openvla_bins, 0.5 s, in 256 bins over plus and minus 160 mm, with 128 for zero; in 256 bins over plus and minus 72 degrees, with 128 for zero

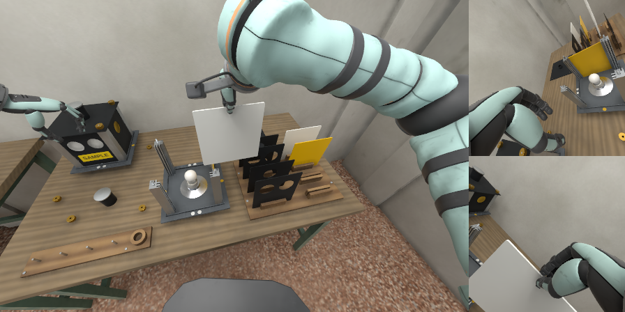R -11 -105 367, -3 53 85, -22 -83 51, 0, tips 13 35 103, 18 43 105, 3 44 105. L -411 -56 419, 0 68 74, -60 59 -54, 34, tips 13 -16 104, 18 -63 106, 3 -62 105. Base. Head 2 42. Camera 1393, 0 -67 -74

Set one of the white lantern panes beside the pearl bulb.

43 147 114 128 128 128 0 128 127 130 128 127 127 128 127 128 128 128 128 128 128 128 108 128 128 128 128 128 128 128 128 128 128 128 128 128 128
